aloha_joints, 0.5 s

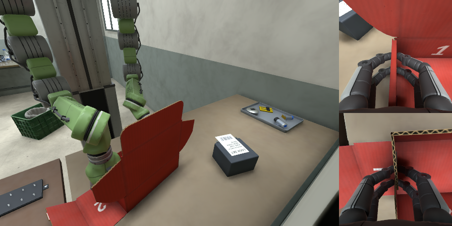R joints -10 11 21 64 140 119 50, 535 -118 25, 0 1 -100, -16 99 1, 0, tips 18 -6 146, 18 10 146, -18 7 146, -18 -9 146. L joints -24 -24 33 80 128 59 -59, 538 115 44, 75 16 -64, 18 -98 -4, 4, tips 19 8 145, 18 -12 145, -18 -11 144, -18 9 143. Torso joints 825. Base. Camera 887 -160 488, -69 53 -50, 61 80 1
[-0.423, -0.421, 0.573, 1.394, 2.235, 1.034, -1.025, 0.03, 0.019, 0.008, 0.145, 0.018, -0.012, 0.145, -0.018, -0.011, 0.144, -0.018, 0.009, 0.143, -0.171, 0.200, 0.375, 1.117, 2.442, 2.083, 0.879, 0.00, 0.018, -0.006, 0.146, 0.018, 0.010, 0.146, -0.018, 0.007, 0.146, -0.018, -0.009, 0.146, 0.825, 0.000, 0.000, 0.000]

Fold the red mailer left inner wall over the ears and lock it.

[-0.428, -0.429, 0.566, 1.400, 2.220, 1.024, -0.998, 0.00, 0.019, -0.013, 0.133, 0.018, 0.016, 0.128, -0.018, 0.016, 0.129, -0.018, -0.014, 0.129, -0.168, 0.139, 0.503, 1.176, 2.319, 2.285, 0.752, 0.17, 0.018, -0.020, 0.147, 0.018, 0.023, 0.146, -0.018, 0.020, 0.146, -0.018, -0.021, 0.146, 0.824, 0.000, 0.000, 0.000]
